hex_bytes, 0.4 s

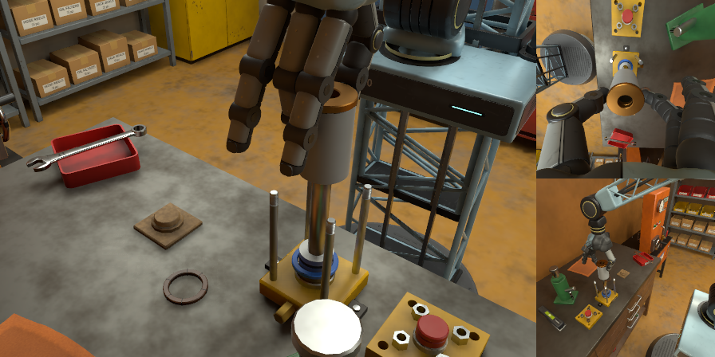R 59 228 446, 1 100 -1, -62 -1 -79, 49, tips 0 -38 175, 30 99 175, 0 34 178, -30 100 175. Base. Camera 1398, 0 58 81, 100 0 0

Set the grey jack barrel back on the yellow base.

7F8802A8B7E07F37FFC5B800800800800800800800800800800800800800800800
